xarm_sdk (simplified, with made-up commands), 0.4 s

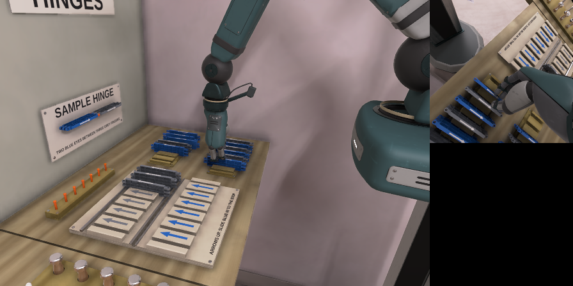R 469 -41 62, 8 -60 -80, -10 79 -60, 14, tips 15 32 125, 24 61 125, 6 61 125. Base. Camera 215 647 414, 34 -85 -41, -92 -39 4
arm.set_servo_cartesian([469.5, -41.3, 61.7, -143.0, 0.0, -172.6])
arm.set_gripper_position(123)
arm.move_thumb(15.1, 32.4, 124.7)
arm.move_index(23.5, 61.1, 125.5)
arm.move_middle(6.0, 61.3, 125.2)
base.move(0.0, 0.0, 0.0)

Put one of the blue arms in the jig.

arm.set_servo_cartesian([461.5, -41.5, 48.5, -143.0, 0.0, -172.7])
arm.set_gripper_position(122)
arm.move_thumb(15.1, 32.6, 124.9)
arm.move_index(23.6, 61.1, 125.5)
arm.move_middle(6.0, 61.2, 125.2)
base.move(0.1, 0.0, 0.0)
